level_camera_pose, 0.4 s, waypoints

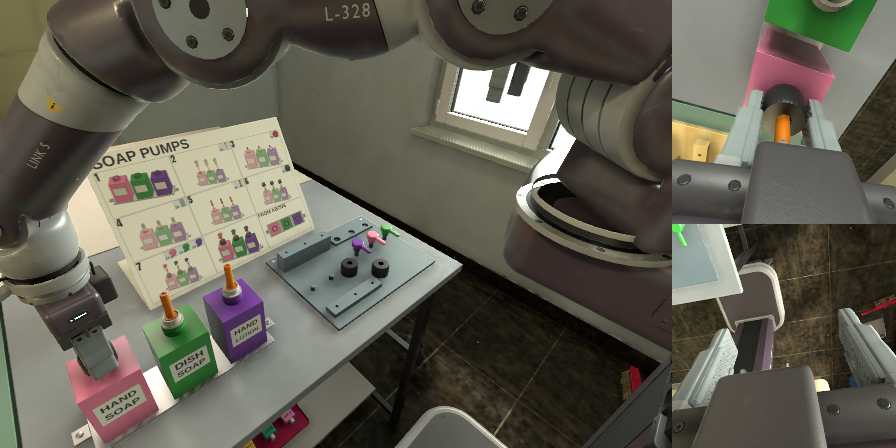R 379 157 781, 0 100 0, 73 -1 68, 94. L -290 394 269, 0 100 -1, 77 -1 -63, 37. Base. Camera 519, 3 55 83, 100 -5 0
R595539445500600500573499568094 L427599317500600499577499437037 B500500500

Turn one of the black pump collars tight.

R595539445500600500573500568094 L427598318500600499520499402034
